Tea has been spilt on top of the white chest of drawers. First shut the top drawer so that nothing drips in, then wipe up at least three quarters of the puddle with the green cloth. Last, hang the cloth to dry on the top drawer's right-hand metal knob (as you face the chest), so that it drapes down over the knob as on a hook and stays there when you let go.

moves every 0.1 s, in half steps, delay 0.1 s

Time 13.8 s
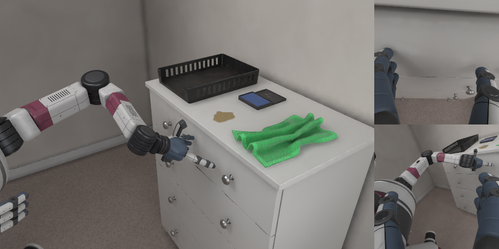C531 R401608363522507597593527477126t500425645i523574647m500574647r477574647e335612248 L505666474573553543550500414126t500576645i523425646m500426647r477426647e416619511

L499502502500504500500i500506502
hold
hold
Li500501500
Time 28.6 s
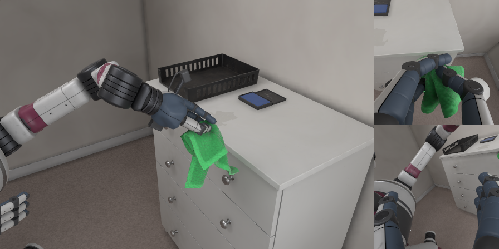C531 R401608363522507597593527477126t500425645i523574647m500574647r477574647e335612248 L508606414576558531538500407007t500506643i523512640m500482646r477494647e433593467

L532608499506500487500
L532610506506502487500
L532608506504502486500
L535604508504500486500
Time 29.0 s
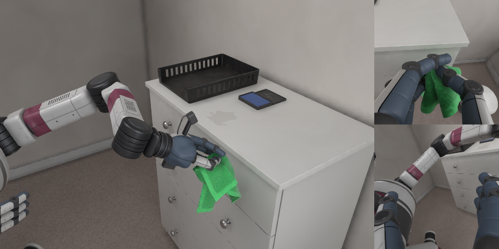C531 R401608363522507597593527476126t500425645i523574647m500574647r477574647e335612248 L515629414581548533537500407007t500506643i523512640m500482646r477495647e437604468

L539598513505500489500
L545578522504502490500
L553558532503504492500
L556538538502506494500
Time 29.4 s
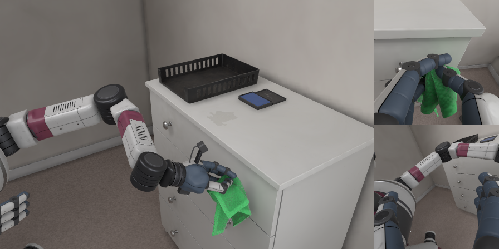C531 R401608363522507597593527476126t500425645i523574647m500574647r477574647e335612248 L526649418585540534537500407007t500506643i523512640m500482646r477495647e440616468

L551528539500506496500
L527516548500504496500
L501510555501504498500
L481502556
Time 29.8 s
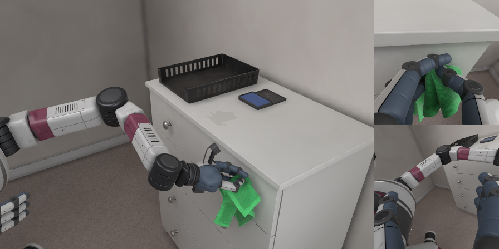C531 R401608363522507597593527477126t500425645i523574647m500574647r477574647e335612248 L533654426587538532534500406007t500506643i523512640m500482646r477495647e439618472

L471500553
L470500552501502498500
L468500553
L468500553500502500500
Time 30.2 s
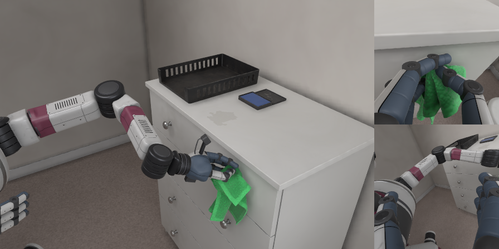C531 R401608363522507597593527477126t500425645i523574647m500574647r477574647e335612248 L527654438588537530532500405007t500506643i523512640m500482646r477495647e435618485

L470502552499504502500
L471514550499506502500
L474526545500510504500
L481536533500512507500
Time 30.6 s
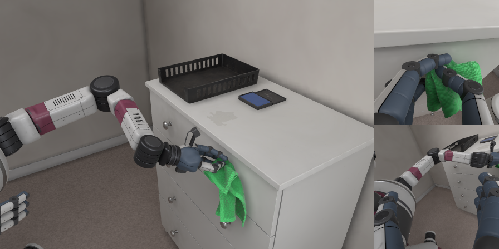C531 R401608363522507597593527477126t500425645i523574647m500574647r477574647e335612248 L520657449589539525527500404007t500506643i523512640m500482646r477495647e426619500

L488540523499514509500
L490544515499516509500
L493544512497516508500
L496540510498514506500
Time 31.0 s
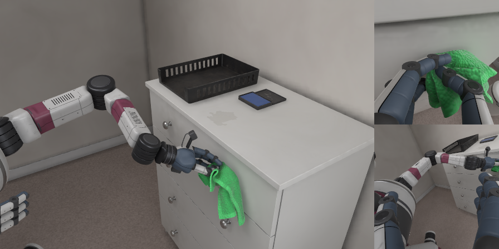C531 R401608363522507597593527477126t500425645i523574647m500574647r477574647e335612248 L517665452588544514516500401006t500506643i523512640m500482645r477495647e421622507

L496534507498512506500
L498520503500508504500
L500508500
hold
